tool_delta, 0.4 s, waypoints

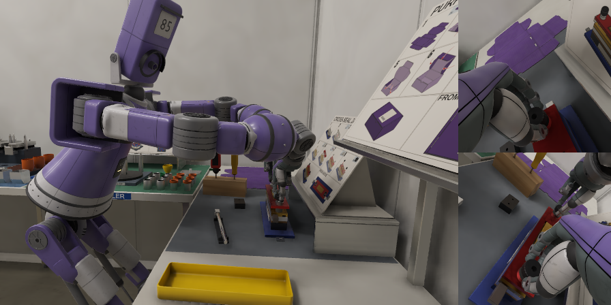R 165 264 821, 1 100 0, -5 0 100, 20, tips 15 29 124, 24 64 126, 5 63 125, -10 44 56. L 177 265 1021, 0 100 1, -4 1 -100, 20, tips 16 -29 124, 24 -64 125, 5 -64 124, -10 -43 56. Base. Camera 382, 0 16 99, 100 -2 0

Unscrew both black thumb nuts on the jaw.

R502502501499501445487t500499500m500501500r500500500 L499500500500500446498t500501500i500500500m500500500r500501500 B500500500
